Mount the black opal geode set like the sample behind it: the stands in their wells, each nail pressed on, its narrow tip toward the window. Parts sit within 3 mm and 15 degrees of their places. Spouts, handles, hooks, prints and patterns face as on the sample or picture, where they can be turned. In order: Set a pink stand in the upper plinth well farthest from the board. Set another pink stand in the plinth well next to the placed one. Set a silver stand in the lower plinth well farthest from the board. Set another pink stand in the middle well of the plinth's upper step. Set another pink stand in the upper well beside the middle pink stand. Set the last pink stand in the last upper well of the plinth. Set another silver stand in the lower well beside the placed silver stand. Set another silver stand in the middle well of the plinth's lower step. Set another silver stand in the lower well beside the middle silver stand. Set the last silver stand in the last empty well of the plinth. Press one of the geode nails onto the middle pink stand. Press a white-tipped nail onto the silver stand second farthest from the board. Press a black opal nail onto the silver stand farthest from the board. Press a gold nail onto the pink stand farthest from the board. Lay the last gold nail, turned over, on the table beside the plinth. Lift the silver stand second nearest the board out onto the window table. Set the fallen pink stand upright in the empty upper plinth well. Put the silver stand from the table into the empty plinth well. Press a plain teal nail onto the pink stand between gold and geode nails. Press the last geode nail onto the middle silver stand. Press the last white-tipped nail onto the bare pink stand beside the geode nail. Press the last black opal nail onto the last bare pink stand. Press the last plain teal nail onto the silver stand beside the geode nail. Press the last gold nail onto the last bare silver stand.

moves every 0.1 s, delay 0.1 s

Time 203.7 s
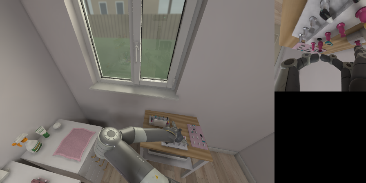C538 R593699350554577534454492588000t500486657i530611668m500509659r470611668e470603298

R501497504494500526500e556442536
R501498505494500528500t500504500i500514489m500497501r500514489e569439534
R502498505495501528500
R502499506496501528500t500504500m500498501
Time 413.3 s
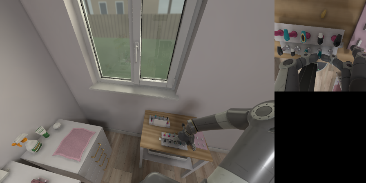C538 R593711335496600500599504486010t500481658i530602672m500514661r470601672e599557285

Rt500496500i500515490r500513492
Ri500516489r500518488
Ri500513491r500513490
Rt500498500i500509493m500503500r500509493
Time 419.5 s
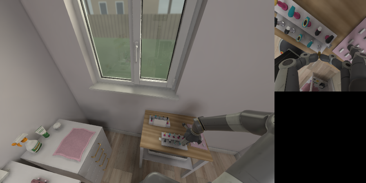C538 R603704333501600500593499536004t500482658i530595676m500509660r470597676e601554276

Rt500511493m500487493r500499500
hold
hold
R501510501500498500500t500513491m500481489r500499500
R501519501500497500500t500514491m500480487e509513511
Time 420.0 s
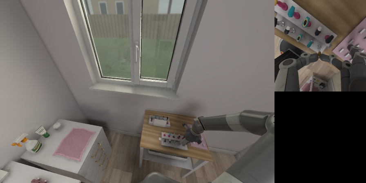C538 R603704334501600501593499536003t500483658i530595676m500510661r470596676e602555278

R500519501t500515491m500478486e508512510
R500514500500499500500e504508509
R500512500e503507508
R500512501e502507508
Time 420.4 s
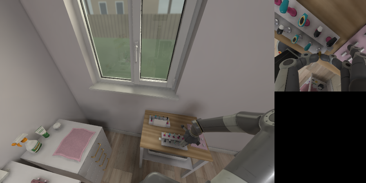C538 R603712334501600500592499539001t500485657i530595676m500509662r470595676e605559281

R499514499t500511494e502508509
R499517499t500509497i500501499m500481490r500502499e503510510
R500516500t500507499i500504498m500485494r500505498e504509509
R500514500t500504501i500508496m500488497r500508496e503508507
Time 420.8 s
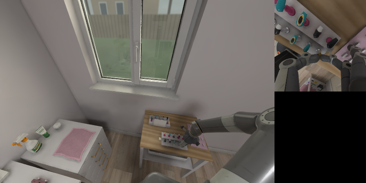C538 R604713335502600501592498539002t500484654i530596675m500510658r470596675e605560283

R499506499499502500500t500503502i500512494m500491499r500511494e501503502
R499498499499505501500i500512493r500512493e499498498
R500497499499518502500i500511494r500511494
R500498499499530503500i500508495r500508495e500499499
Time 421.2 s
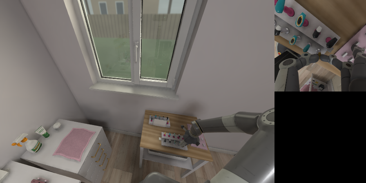C538 R603712334500600500596500527002t500484657i530609668m500509661r470610668e604558281

R499499499499532503500
R500501499500528503500i500503498r500503498
R500501499500516502500
hold
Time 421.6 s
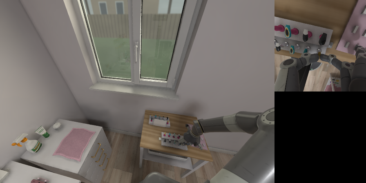C538 R603711334496600500599504488002t500484658i530615665m500509661r470615665e604558281

R500502500
R499502500500500500500i500501499r500500499
R499501499
hold
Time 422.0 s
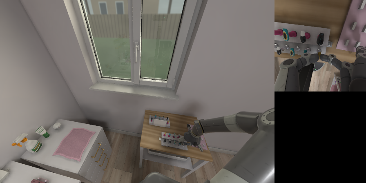C538 R603711334496600500599504487002t500484658i530616664m500509661r470615665e604558281

hold
R500499499
R500496499i500499501r500500501
Ri500498501r500499501
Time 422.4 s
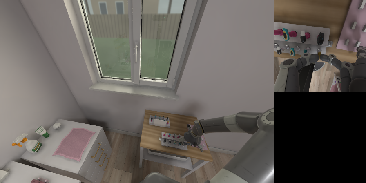C538 R603711333496600500599504487002t500484658i530617664m500509661r470615664e604558281

R500499500i500497502r500497502
Rr500496503
Ri500497502r500497502
Ri500496503r500497503
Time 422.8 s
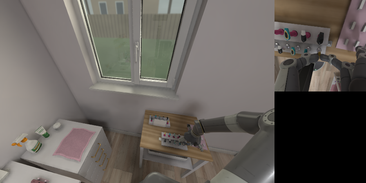C538 R603710333496600500599504488002t500484658i530614666m500509661r470613666e604558280

Ri500495503r500496503
R500499500500498499500i500495503r500496503
R499495501500490499500r500498501
R499491501500480498500i500497502r500498501
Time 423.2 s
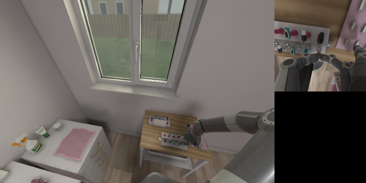C538 R603709333497600500600503498002t500484658i530608669m500509661r470608669e603557280

R500489501501474497500i500497502e500495492
R500488501501472497500r500497501
R500490501500477498500i500498501r500497502
R500493501500484499500
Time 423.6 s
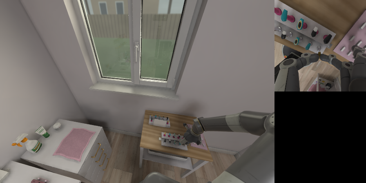C538 R603705334501600501594499535002t500484658i530605671m500509661r470606671e603555277

R500497500500492499500r500498501
hold
hold
hold
